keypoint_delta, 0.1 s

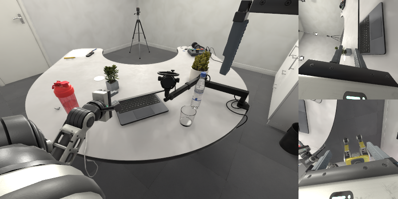R 169 88 163, 0 100 0, 77 0 -64, 110. L -150 356 477, 26 30 92, -3 95 -30, 35. Camera 571, 0 61 79, 100 0 0

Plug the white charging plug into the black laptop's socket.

R500500500 L502516521493530482474539500
